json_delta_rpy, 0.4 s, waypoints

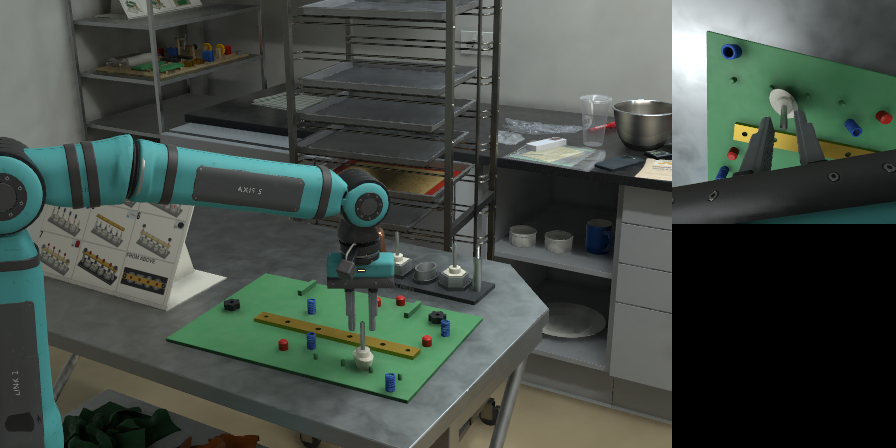R 611 -131 93, 0 0 -100, -80 60 0, 24. Camera -188 -1311 799, 50 79 -35, 84 -55 -3

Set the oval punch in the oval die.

{"arm": {"position": {"x": 0.2, "y": 0.0, "z": -9.0}, "rotation": {"roll": 0.2, "pitch": -0.2, "yaw": 0.0}, "grip": 0.22}}
